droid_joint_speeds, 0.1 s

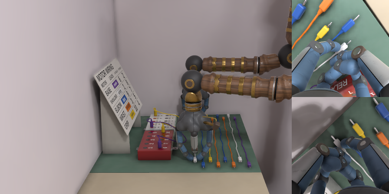R joints 33 0 -27 92 -18 -90 -98, 542 -376 20, 1 -32 -95, -4 95 -32, 0, tips 0 17 150, 14 0 179, 0 -24 112, -14 0 178. L joints 10 2 -24 92 1 -94 -76, 542 132 18, 0 0 -100, 1 100 0, 0, tips 0 -17 151, 13 0 178, 0 24 112, -14 0 179. Torso joints 603. Base. Camera 522 1474 600, 14 -96 -25, -99 -12 -6

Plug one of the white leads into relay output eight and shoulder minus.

[0.00, 0.00, 0.00, 0.00, 0.00, 0.00, 0.00, 1.00, 0.000, 0.000, 0.000, 0.000, 0.000, 0.000, 0.000, 0.000, 0.000, 0.000, 0.000, 0.000, 0.00, 0.00, 0.00, 0.00, 0.00, 0.00, 0.00, 1.00, 0.000, 0.000, 0.000, 0.000, 0.000, 0.000, 0.000, 0.000, 0.000, 0.000, 0.000, 0.000, 0.000, 0.000, 0.000, 0.00]
